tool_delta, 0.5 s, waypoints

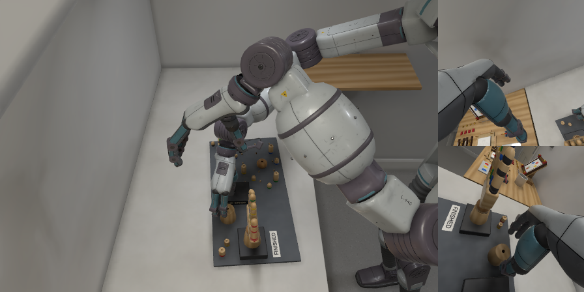R -35 1114 885, -1 100 0, -38 -1 -93, 71, tips 22 12 154, 34 103 155, 9 104 154. L -53 644 656, 0 100 0, 99 0 13, 119, tips 22 14 152, 30 -130 154, 6 -130 154. Base. Camera 1215, -4 69 72, 100 5 0

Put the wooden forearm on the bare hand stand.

R501498507500500500492t500505500i500493500m501494500 L500501501502501500500 B500500500
